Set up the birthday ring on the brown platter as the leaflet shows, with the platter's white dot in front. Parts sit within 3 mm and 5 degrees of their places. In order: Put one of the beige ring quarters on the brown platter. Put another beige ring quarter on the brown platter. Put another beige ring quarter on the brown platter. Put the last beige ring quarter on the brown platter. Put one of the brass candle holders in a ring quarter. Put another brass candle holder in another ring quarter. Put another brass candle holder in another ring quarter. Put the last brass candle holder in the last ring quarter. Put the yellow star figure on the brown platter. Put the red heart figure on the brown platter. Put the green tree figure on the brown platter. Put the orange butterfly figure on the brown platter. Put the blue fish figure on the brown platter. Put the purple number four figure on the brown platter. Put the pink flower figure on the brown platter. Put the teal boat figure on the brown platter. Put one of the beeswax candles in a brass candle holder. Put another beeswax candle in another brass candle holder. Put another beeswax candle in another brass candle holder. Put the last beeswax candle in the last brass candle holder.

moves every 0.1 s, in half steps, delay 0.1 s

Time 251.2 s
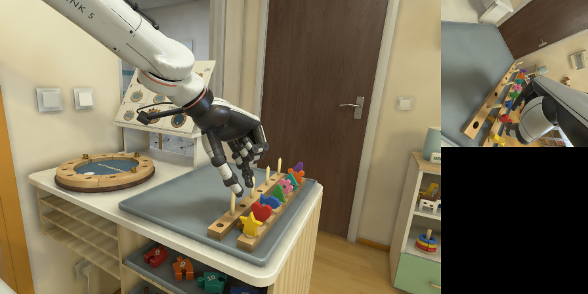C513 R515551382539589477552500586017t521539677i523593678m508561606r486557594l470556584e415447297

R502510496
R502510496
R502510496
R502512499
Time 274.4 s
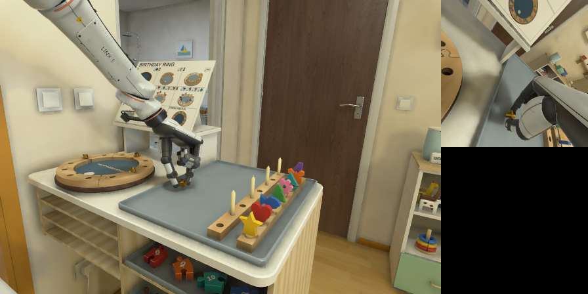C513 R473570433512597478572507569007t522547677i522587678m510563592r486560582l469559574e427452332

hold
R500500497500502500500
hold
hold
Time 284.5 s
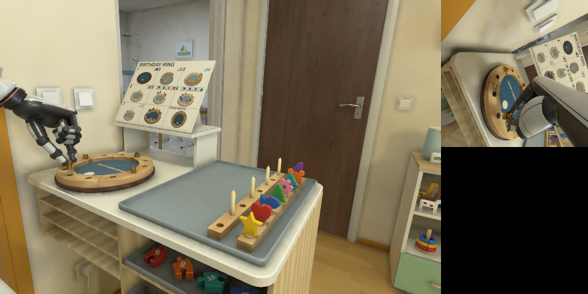C513 R386557434547588490522500598003t522548677i523580678m509564589r486561579l469560572e404452326

hold
R503504498
hold
hold
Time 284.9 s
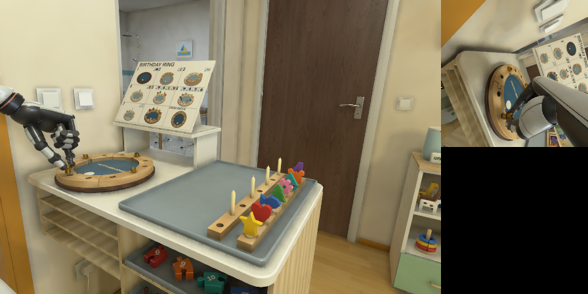C513 R386559434547588490521500598003t522548677i523580678m509564589r486561579l469560572e403452327

hold
hold
R504502499
Rt502512497
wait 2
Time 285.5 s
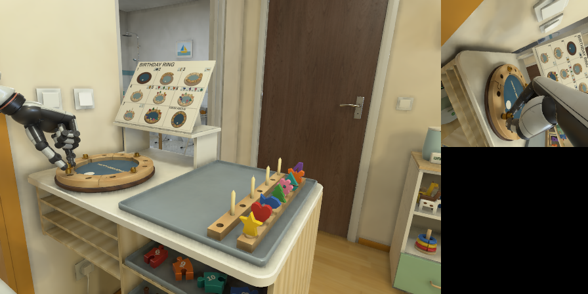C513 R387559434547588490521500598003t522549677i523580678m509564589r486561579l469560572e404452327

hold
R506502501
R507506503
R504510502500502500500
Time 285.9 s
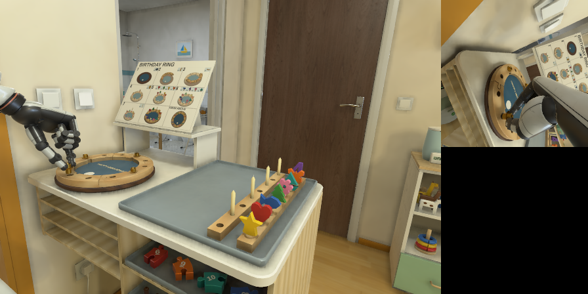C513 R387559435547588489521500598002t522549677i523580678m509564589r486561579l469560572e404452327

R502510499
R502510499502500499500
R503510498
R502510499
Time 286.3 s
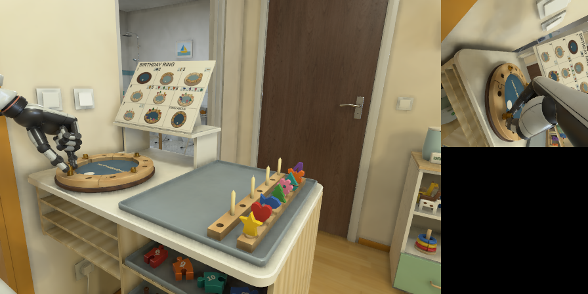C513 R387562435547588489522500598002t522549677i523580678m509564589r486561579l469560572e403453329

R502510499
R500510497
R500508497
hold
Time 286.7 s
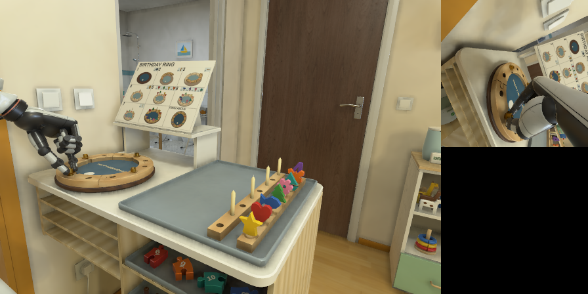C513 R387563435547588490522500598002t522549677i523580678m509564589r486561579l469560572e402453329

R503502498
hold
hold
R502502499
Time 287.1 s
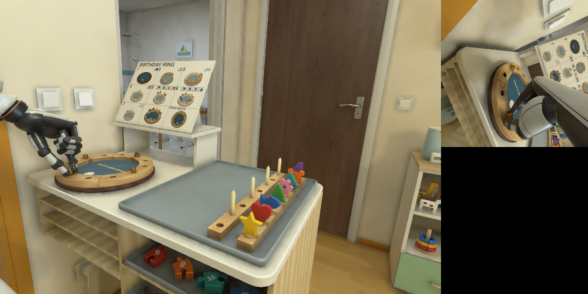C513 R387564435547588490522500598002t522549677i523580678m509564589r486561579l469560572e402453329

R502504499
R502506499
hold
R502500499
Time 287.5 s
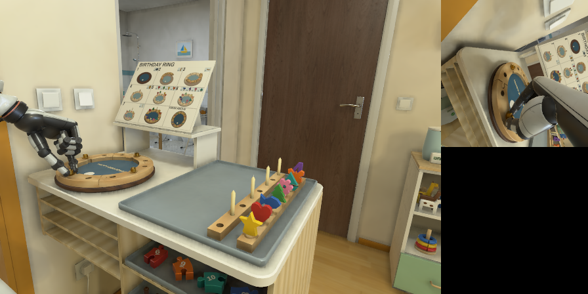C513 R387564435547588490522500598002t522549677i523580678m509564589r486561579l469560572e402453330

hold
hold
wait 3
R502502496t501509498i501492498
Rt500503499i500497499
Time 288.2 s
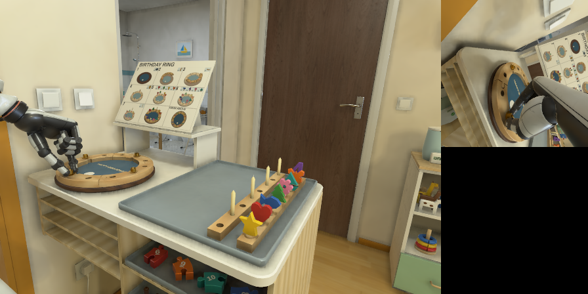C513 R387564435547588490522500598003t522549677i523580678m509564589r486561579l469560572e402453330

Rt500499500i500501500
R502502499t500498500
Rt500498500i500501500
Rt501497500i500502500
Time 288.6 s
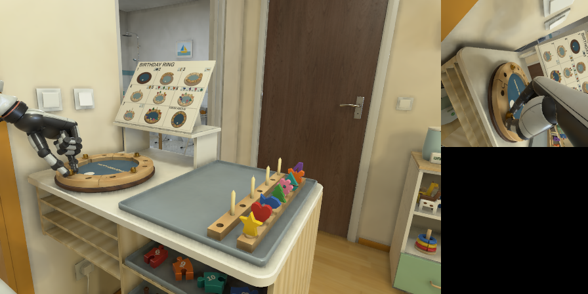C513 R387564435547588490522500598005t522547677i523582679m509564589r486561579l469560572e402453330

Rt500495500i499506499m500499502r500499502l500499502
Rm500501505r500496505l500500504
Rm500500507r500497509l501498505
Rt500500499m499498511r500499506l502497508
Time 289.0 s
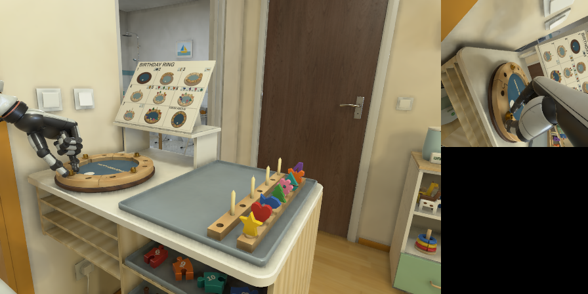C513 R387564435547588490522500598011t521543677i522587678m509564591r486559582l468559574e402453330

R502498499t500502500i500499500r500500504l501498505
R502486499t500503500m499501505r500500503
R505472496m500500503r500500503l500500503
R519460489m500500503r500500503
